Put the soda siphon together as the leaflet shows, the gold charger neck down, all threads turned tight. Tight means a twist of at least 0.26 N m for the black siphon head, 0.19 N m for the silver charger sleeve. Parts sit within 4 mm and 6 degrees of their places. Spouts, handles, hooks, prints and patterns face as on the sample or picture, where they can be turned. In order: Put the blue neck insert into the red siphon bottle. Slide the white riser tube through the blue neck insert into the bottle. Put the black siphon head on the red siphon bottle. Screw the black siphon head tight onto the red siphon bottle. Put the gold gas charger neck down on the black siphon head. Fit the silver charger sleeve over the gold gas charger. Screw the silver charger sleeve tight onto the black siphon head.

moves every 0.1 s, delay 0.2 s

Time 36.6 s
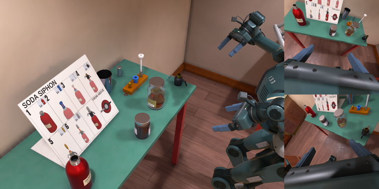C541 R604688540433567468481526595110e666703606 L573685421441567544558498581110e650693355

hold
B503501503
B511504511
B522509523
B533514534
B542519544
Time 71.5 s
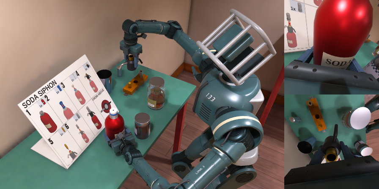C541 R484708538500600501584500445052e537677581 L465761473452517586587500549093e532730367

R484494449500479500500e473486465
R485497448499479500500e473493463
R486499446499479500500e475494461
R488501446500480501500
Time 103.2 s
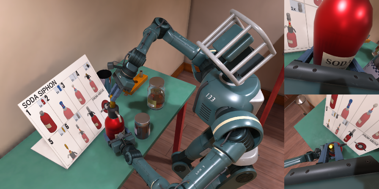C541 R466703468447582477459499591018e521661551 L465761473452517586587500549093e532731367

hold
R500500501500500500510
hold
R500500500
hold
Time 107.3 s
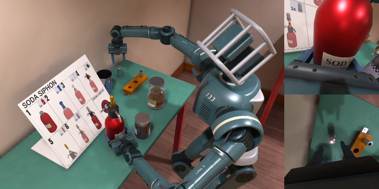C541 R464751603501600500600499496056e535689582 L465761473452517586587500549093e532730367

hold
hold
hold
R501502500
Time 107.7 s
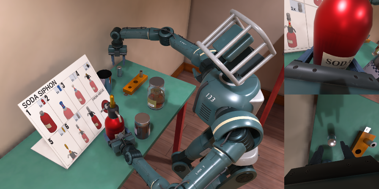C541 R464752603501600499600499496056e534689581 L465761473452517586587500549093e532731367

R501505500
R501512500501500501500
R500518500
R501524500
R500525500
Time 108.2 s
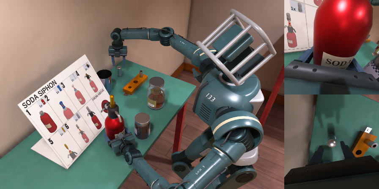C541 R464755603500600500600500495056e535690582 L465761473452517586587500549093e532731367

R500522500
R500517500
R500510500
R500505500
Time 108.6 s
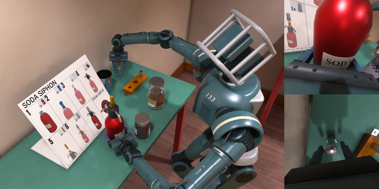C541 R464765603500600500600500496056e534695581 L465761473452517586587500549093e532731367

hold
hold
R500500500500500500465
hold
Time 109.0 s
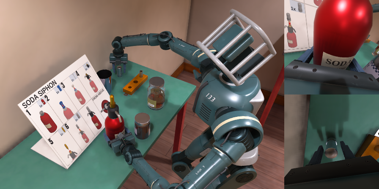C541 R464767603500600500600500496056e534695581 L465761473452517586587500549093e532731367

hold
hold
hold
hold
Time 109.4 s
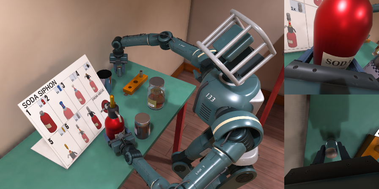C541 R464767603500600500600500496032e534695581 L465761473452517586587500549093e532731367

hold
hold
R500496500
R500491499
R500482496500498500500
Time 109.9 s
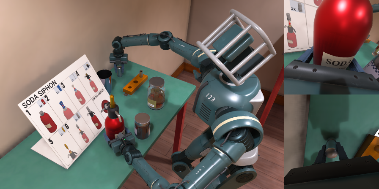C541 R464767603500600500600500496032e534695581 L465761473452517586587500549093e532731367

R501474491500495500500
R501465482500491500500
R502459474500487500500e509478506
R502457468500485499500
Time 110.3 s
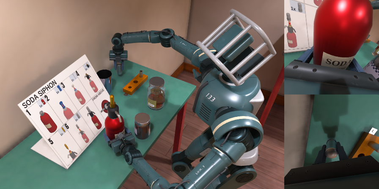C541 R464756599500600501600500503032e537690583 L465761473452517586587500549093e532731367

R503458465499484499500
R503459462499484500500
R504460460500484500500
R503461458500485500500
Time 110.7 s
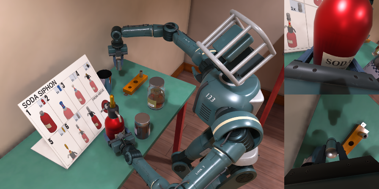C541 R465738585500600500597500525032e541682585 L465761473452517586587500549093e532731367

R502462457500485499500e496482492
R502464457499485499500e494482490
R503465457499484500500e492482489
R503466456500484500500
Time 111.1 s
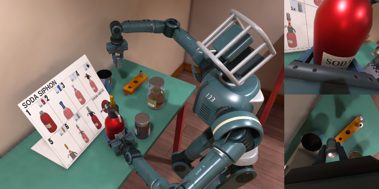C541 R466722567500600500589500546032e539675582 L465761473452517586587500549093e532731367

R503467455500484500500
R502468453500484500500
R502468454499484500500
R502469453500484500500e487482477
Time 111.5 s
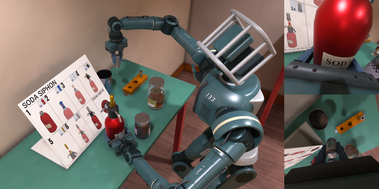C541 R467708548500600500575500566032e535669576 L465761473452517586587500549093e532731367

R503471452500483500500e487481474
R502472451500483500500e487482472
R502473451499482500500e486484469
R502474450499481500500e487485467
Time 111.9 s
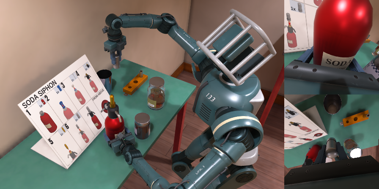C541 R468695527500600500557500582032e529661565 L465761473452517586587500549093e532731367

R502476450500480500500e487486464
R502477448500479500500e487487461
R501480448500478500500e488489458
R501484446500475500500e489492455
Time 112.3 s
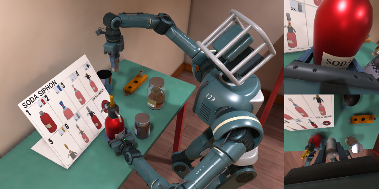C541 R469685506500600500530500595032e524655550 L465761473452517586587500549093e532731367

R500488447500473500500e491495454
R499495447500469500500e493499454
R498503450500466501500
R497512459500468501500
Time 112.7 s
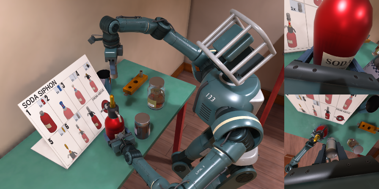C541 R469679483501600500490500600032e520653530 L465761473452517586587500549093e532731367

R496518470499473500500
R497523482499481500500
R499524491500490500500
R500524498500496500500e496507508
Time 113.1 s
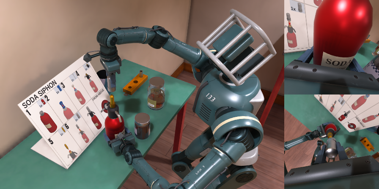C541 R468686469500600500453500588032e517657520 L465761473452517586587500549093e532731367

R500524500
R500521501
R500517500
R500512500
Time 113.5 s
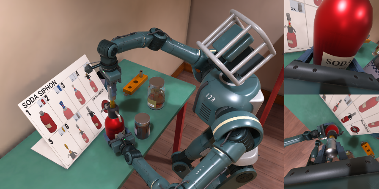C541 R468696469500600500449500586032e515661524 L465761473452517586587500549093e532731367

R500508500
hold
hold
hold
